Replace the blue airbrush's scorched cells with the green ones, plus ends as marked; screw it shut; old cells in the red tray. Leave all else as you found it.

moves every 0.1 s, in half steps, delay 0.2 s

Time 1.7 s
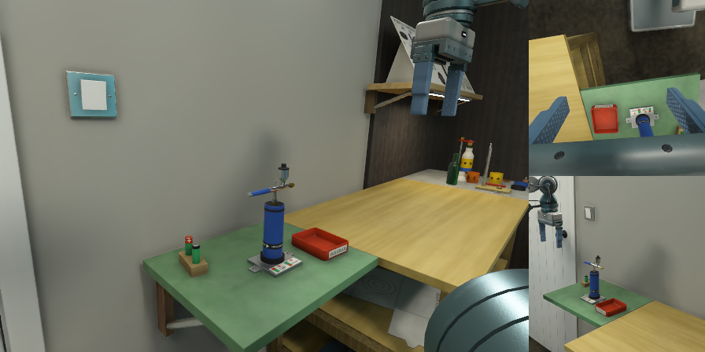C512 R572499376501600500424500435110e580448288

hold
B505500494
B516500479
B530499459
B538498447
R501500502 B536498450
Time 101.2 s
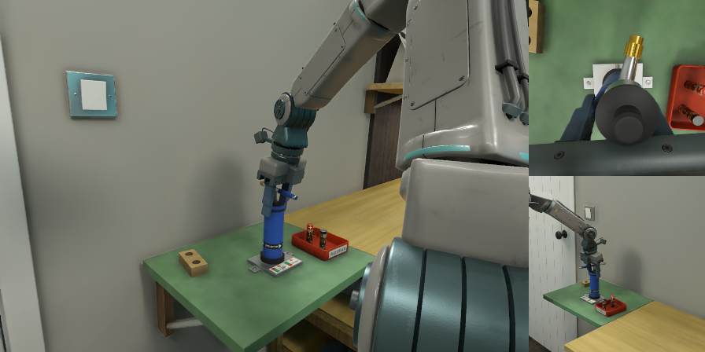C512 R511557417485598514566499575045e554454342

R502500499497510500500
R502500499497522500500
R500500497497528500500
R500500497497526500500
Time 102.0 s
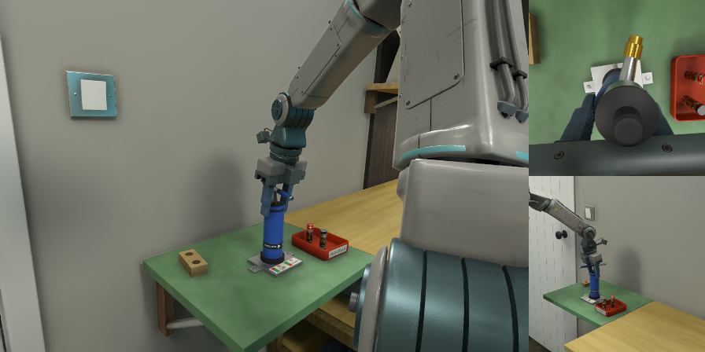C512 R511557417488598515576499564046e551453342

R500500497498510501540
R500500497498510501540
R502500499500508500540
R500500500500504500519
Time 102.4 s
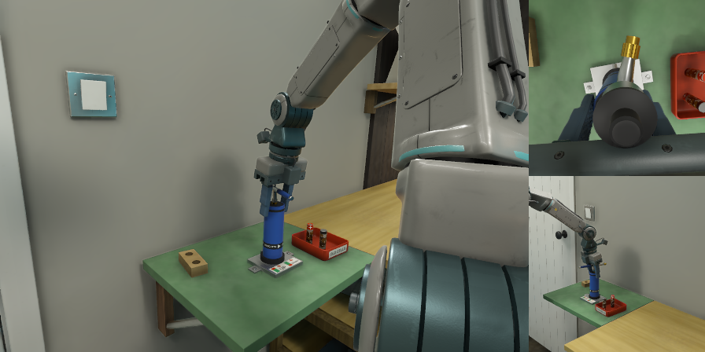C512 R511557417488598515579500562079e551453341

hold
hold
hold
hold
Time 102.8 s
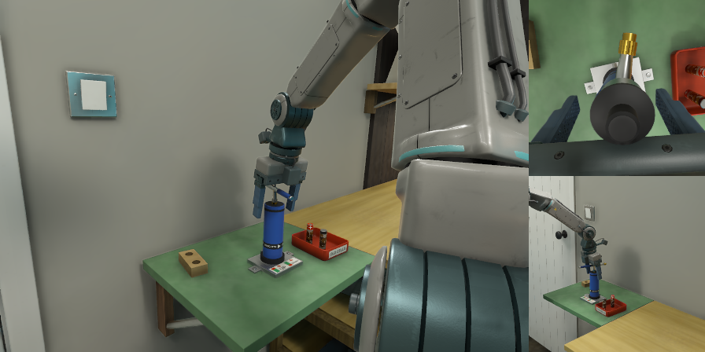C512 R511557417488598515580500560085e551453341

hold
hold
R500498500
R500488500
R500470500
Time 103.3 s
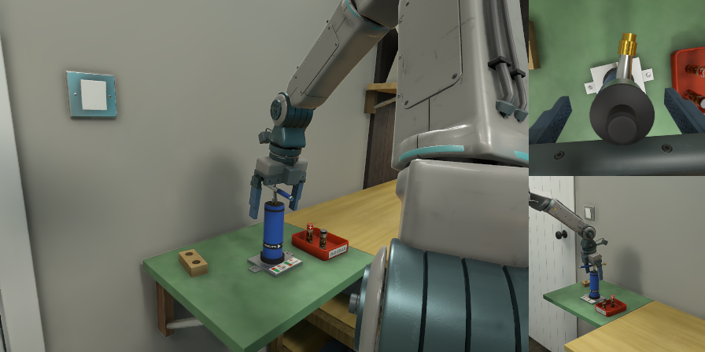C512 R511557417488598515580500560104e551452341

R501438502
R501408502
R498388501e483476450
R498386501
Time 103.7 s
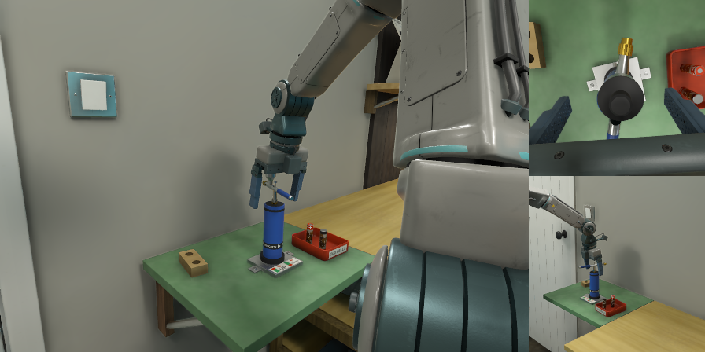C512 R511546417488598515580500559104e550450336

R499398496500494500500
R505418486496486498500e504492472
R512446456492458493500
R518468427488430487500
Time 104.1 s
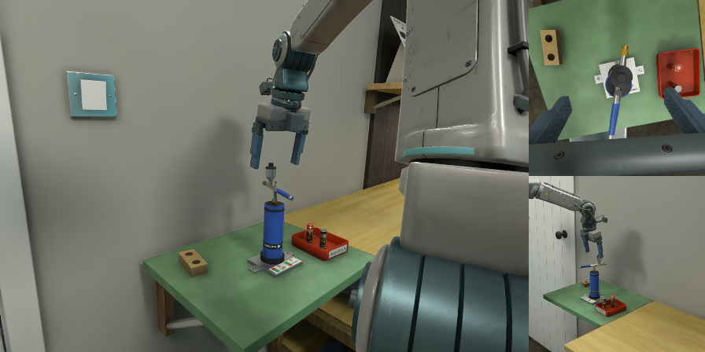C512 R511525416488598514578500563104e548446328

R523480403487410482500
R523484401489408481500
R517488423491428484500
R510494450494454489500
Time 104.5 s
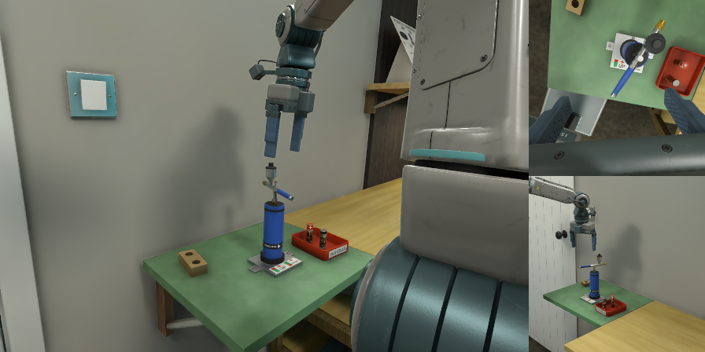C512 R515520399495600502534500594104e544443316

R505498479498478494500
hold
hold
hold
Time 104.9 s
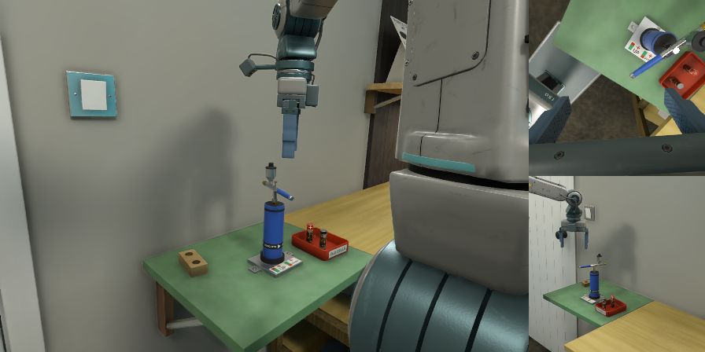C512 R517519393500600500513500599104e539442310

hold
hold
hold
hold
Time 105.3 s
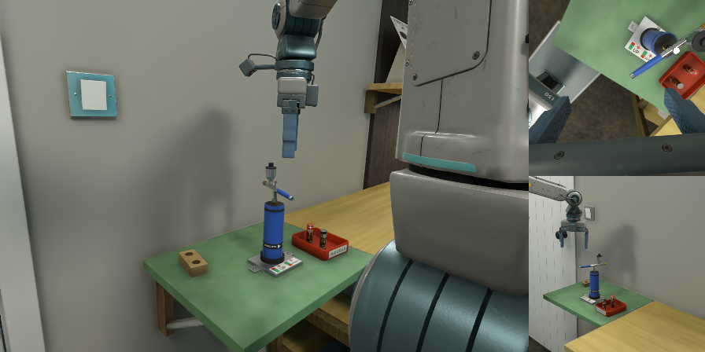C512 R517519393500600499513501599104e539442311

hold
hold
hold
hold
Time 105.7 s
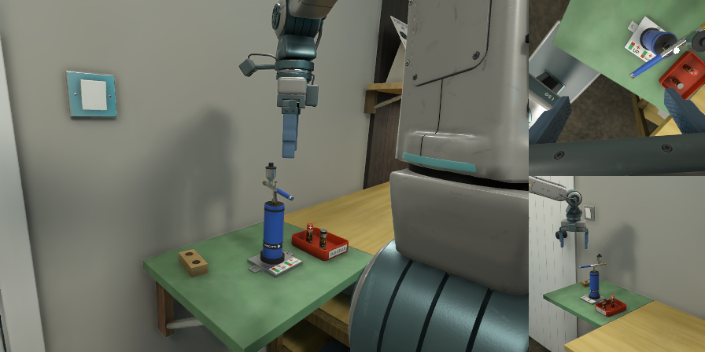C512 R517519393500600499514501599104e539442311

hold
hold
hold
hold
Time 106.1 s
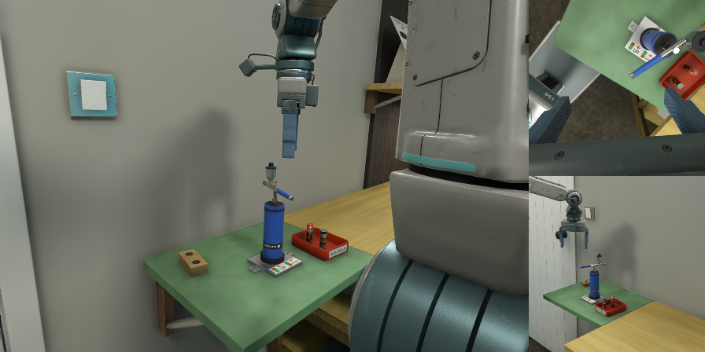C512 R517519393500600499514501599104e539442311

done
